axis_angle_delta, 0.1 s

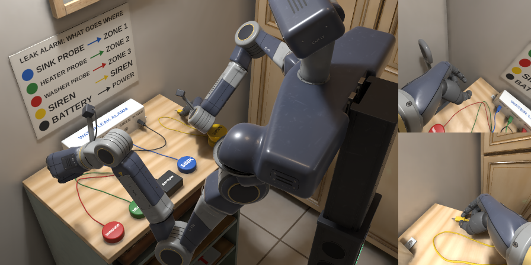R 548 -242 20, 73 -7 -68, -3 -100 7, 0, tips 14 35 124, 16 57 125, 7 44 66, -10 40 58, -21 40 53. L 562 290 223, 57 -40 -72, -58 -82 0, 13, tips 15 -27 124, 15 -67 126, 6 -43 74, -10 -40 66, -21 -39 60. Base. Camera -196 806 1072, 41 -62 -67, -85 -53 -2

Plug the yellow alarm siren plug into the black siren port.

right position: 0.3 1.1 1.5; rotation: -0.61 0.44 -0.66 0.1; gripper: 0.0; thumb: 0.4 2.0 -0.8; index: 0.3 -1.9 -0.8; middle: 0.0 0.0 -0.3; ring: 0.0 0.1 -0.2; little: 0.0 0.1 -0.2
left position: 0.0 0.0 0.0; gripper: 1.3; thumb: 0.0 0.0 0.0; index: 0.0 0.1 0.0; middle: 0.0 0.0 0.0; ring: 0.0 0.0 0.0; little: 0.1 0.0 -0.1
base: 0.0 0.0 0.0
